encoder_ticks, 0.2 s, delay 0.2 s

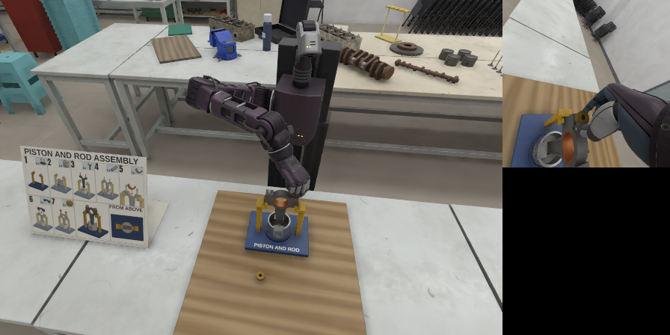R joints 119 23 -101 97 110 -52 10, 476 71 230, 0 -1 -100, 46 89 -1, 10, tips 12 24 104, 13 56 105, 5 36 61, -8 34 54, -18 33 49. Torso joints 558. Base. Camera 998 110 789, -70 -23 -68, -30 95 0
3401,2308,894,3149,3302,1461,2166,10,12,24,104,13,56,105,5,36,61,-8,34,54,-18,33,49,558,0,0,2048

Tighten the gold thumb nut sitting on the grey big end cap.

3607,2166,708,3228,3129,1418,2954,0,14,34,101,14,45,102,5,36,57,-8,34,51,-18,33,46,558,0,0,2048
